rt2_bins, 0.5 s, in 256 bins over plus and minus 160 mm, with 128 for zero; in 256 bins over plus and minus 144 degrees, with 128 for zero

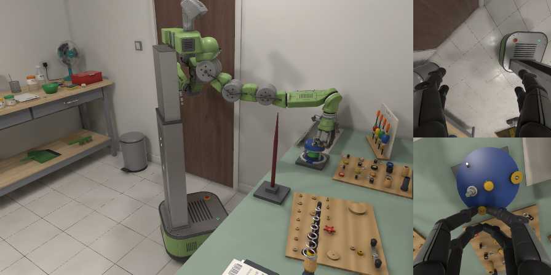R 586 -541 125, 0 0 -100, 92 39 0, 13, tips 18 -14 146, 18 15 146, -18 6 146, -18 -5 146. L 37 471 124, 0 0 -100, 0 -100 0, 126, tips 18 74 147, 18 -74 147, -18 -74 147, -18 74 147. Base. Camera -387 -1713 820, 26 87 -41, 96 -29 -3

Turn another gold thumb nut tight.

0 124 127 128 128 128 114 255 128 129 128 128 127 128 128 127 127 128 129 128 128 128 128 128 128 128 0 128 128 128 128 128 128 128 128 128 128 128 128 128 128 128
